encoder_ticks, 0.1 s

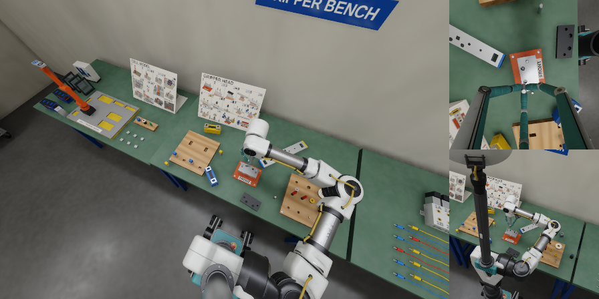R joints 98 19 -80 112 95 -99 -45, 505 57 142, 1 0 -100, -75 67 -1, 8, tips 0 -11 199, 9 5 199, -9 5 199. Torso joints 286. Base. Camera 115 22 972, 43 19 -88, 41 -91 0
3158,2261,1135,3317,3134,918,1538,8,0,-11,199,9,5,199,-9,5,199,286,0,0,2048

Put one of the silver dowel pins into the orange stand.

3156,2259,1134,3318,3131,921,1540,0,0,-4,197,0,-1,196,-1,-1,196,286,0,0,2048
